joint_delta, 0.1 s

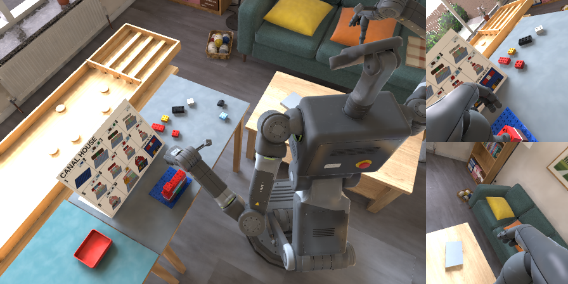R joints 100 47 -65 114 -106 101 -119, 452 -183 421, 0 0 -100, 100 0 0, 96, tips 15 -12 123, 21 106 124, 4 106 125, -13 107 122, -28 104 102. L joints -43 11 81 129 58 -80 -7, 66 564 138, 0 1 -100, -79 -62 0, 44, tips 15 -17 124, 23 -76 125, 6 -76 125, -10 -41 62, -22 -39 56. Torso joints 313. Base. Camera -509 416 1207, 53 1 -85, -5 -100 -4

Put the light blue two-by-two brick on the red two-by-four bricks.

R500500500501500500501500 L519546427526519488473499t500499500m500501500r500500503l501500504 B500500500
